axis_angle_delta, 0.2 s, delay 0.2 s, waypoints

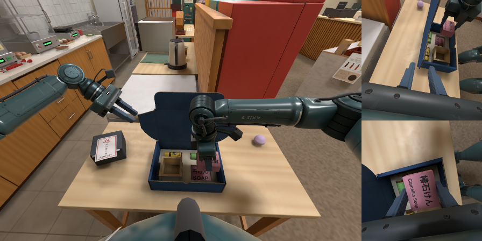R 391 -78 118, -1 -20 -98, -100 1 1, 60. L 498 198 210, 0 -72 -70, -100 0 0, 30. Base. Camera 113 5 535, 75 3 -66, 4 -100 0

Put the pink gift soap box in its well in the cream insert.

right position: 0.2 0.8 -4.8; rotation: 0.08 -0.10 0.99 1.2; gripper: 5.9
left position: 0.0 0.0 0.1; rotation: -0.99 0.03 0.14 0.6
base: -0.1 0.0 0.0
